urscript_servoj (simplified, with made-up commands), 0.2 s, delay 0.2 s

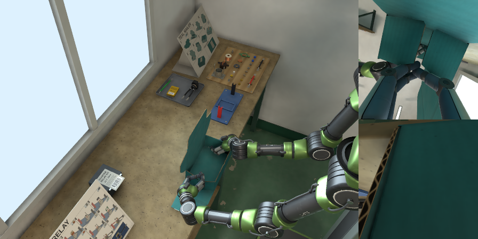R joints -19 5 74 -60 -67 -40, 606 -167 824, 66 -3 -75, -4 100 -8, 8, tips 0 -16 145, 12 9 144, -12 9 144. L joints 8 17 50 85 -54 166, 584 63 882, -2 -98 -20, 97 3 -22, 0, tips 0 -3 140, 12 -4 144, -12 -5 144. Torso joints 717. Base. Camera 250 864 2243, 32 -58 -75, -88 -48 0
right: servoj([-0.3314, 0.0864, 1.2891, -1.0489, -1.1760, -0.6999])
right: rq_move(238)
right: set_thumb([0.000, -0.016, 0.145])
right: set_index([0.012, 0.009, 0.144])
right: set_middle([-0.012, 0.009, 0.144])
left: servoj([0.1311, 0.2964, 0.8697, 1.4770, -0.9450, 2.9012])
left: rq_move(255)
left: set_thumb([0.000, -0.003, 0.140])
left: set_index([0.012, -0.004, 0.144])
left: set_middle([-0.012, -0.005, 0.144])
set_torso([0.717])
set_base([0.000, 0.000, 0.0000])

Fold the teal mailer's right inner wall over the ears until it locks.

right: servoj([-0.3110, 0.0685, 1.2363, -1.0834, -1.0682, -0.5699])
right: rq_move(255)
right: set_thumb([0.000, -0.010, 0.143])
right: set_index([0.012, 0.010, 0.145])
right: set_middle([-0.012, 0.010, 0.144])
left: servoj([0.1295, 0.3019, 0.8528, 1.4887, -0.9421, 2.8833])
left: set_thumb([0.000, -0.011, 0.134])
left: set_index([0.012, 0.007, 0.138])
left: set_middle([-0.012, 0.006, 0.139])
set_torso([0.715])
set_base([0.000, 0.000, -0.0007])
